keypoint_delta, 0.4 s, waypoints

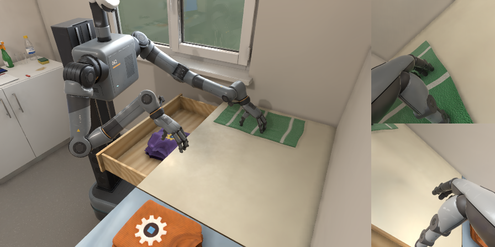R -62 669 826, 3 100 -3, 85 -4 -53, 96, tips 17 -13 122, 29 106 123, 6 107 124, -18 107 121. L 340 762 1058, 2 100 -1, -85 2 53, 96, tips 18 9 122, 29 -106 123, 6 -107 125, -18 -107 121. Base. Camera 911, -1 57 82, 100 2 0

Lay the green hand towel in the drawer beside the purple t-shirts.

R500500500t500500500i500499500m500500501r500500500 L490503485500500500499500500t501498501i500500500m500501500r500500500 B500500500
